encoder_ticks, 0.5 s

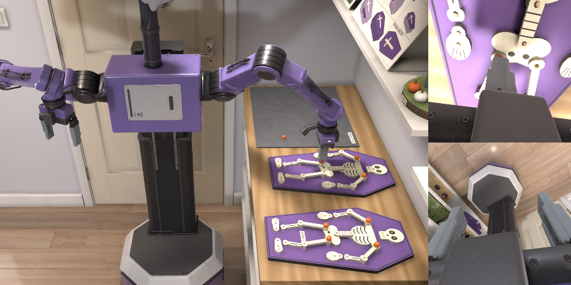R joints 154 73 58 129 76 128 -149, 343 -268 286, 0 0 -100, -38 -93 0, 94. L joints 137 23 -73 115 68 -52 -12, 168 618 61, 0 0 -100, 100 0 0, 0. Torso joints 741. Base. Camera 1558 216 1146, -81 0 -59, 0 100 -1
3799,2874,2702,3511,2911,3505,349,94,3603,2310,1222,3356,2824,1459,1912,0,741,0,0,2048

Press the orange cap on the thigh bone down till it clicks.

3797,2870,2704,3510,2913,3502,352,94,3596,2329,1237,3348,2827,1477,1901,0,741,0,0,2048
